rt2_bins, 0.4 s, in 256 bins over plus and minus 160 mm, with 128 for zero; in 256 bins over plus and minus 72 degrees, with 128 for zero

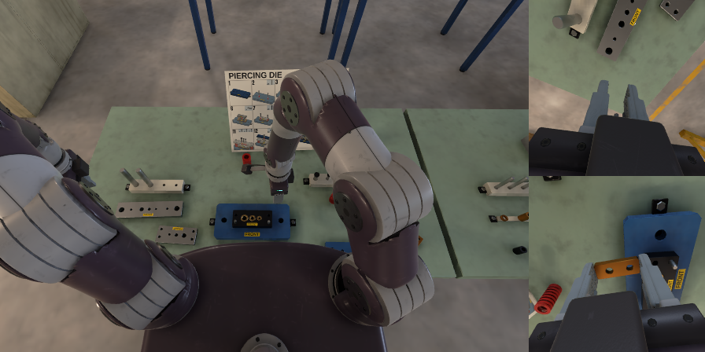R 371 -43 962, 1 -1 -100, -100 -9 -1, 56. L 329 481 1074, -1 0 -100, -96 -29 1, 23. Base. Head -1 61. Camera 8 2 1722, 48 -1 -88, -1 -100 0

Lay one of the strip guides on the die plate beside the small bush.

0 75 143 113 128 128 119 131 128 128 128 128 128 128 193 128 128 128 128 128
